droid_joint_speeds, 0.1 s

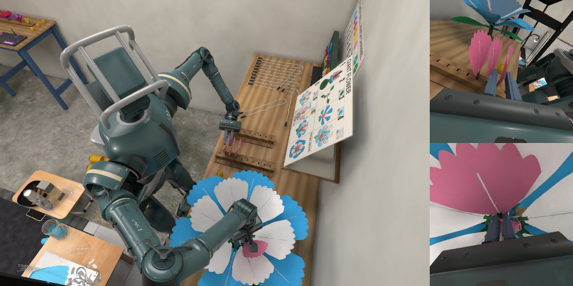R joints 109 35 -125 104 -88 67 114, 466 -185 957, 9 -10 -99, -74 -67 0, 9. L joints 33 84 -85 101 -6 57 -130, 284 271 889, 11 -95 -28, -98 -16 14, 18. Torso joints 443. Base. Camera 453 -434 1877, -19 56 -81, 96 28 -3

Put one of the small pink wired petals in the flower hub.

[-0.04, -0.03, -0.01, 0.02, -0.04, -0.03, 0.06, 1.00, 0.00, 0.00, 0.00, 0.02, 0.00, -0.02, 0.01, 0.84, 0.000, 0.000, 0.000, 0.00]
